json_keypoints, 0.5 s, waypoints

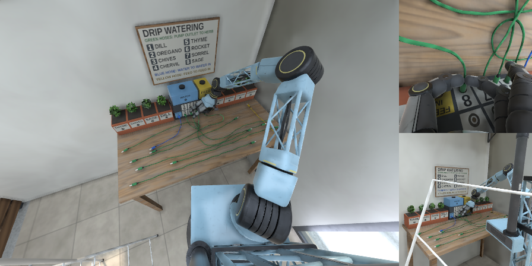R 780 151 836, 1 38 -93, -40 85 34, 0, tips 0 -15 159, 30 95 176, 0 8 160, -30 95 176. Base. Head -2 54. Camera 12 200 1605, 59 -2 -81, -3 -100 0
{"arm": {"points": [779.0, 105.2, 946.8, 783.7, 142.1, 832.3, 775.6, 159.0, 839.2], "thumb": [0.0, -15.1, 158.7], "index": [30.3, 94.6, 176.4], "middle": [0.0, 7.7, 159.6], "ring": [-30.3, 95.1, 176.3]}, "base": [0.0, 0.0, 0.000], "head": [-0.028, 0.938]}

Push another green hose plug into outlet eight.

{"arm": {"points": [771.5, 101.4, 948.0, 780.6, 130.7, 830.3, 764.6, 163.5, 843.7], "thumb": [0.0, -22.5, 157.6], "index": [30.3, 123.7, 157.5], "middle": [0.0, 20.5, 160.4], "ring": [-30.3, 123.7, 157.5]}, "base": [0.5, 0.0, 0.001]}
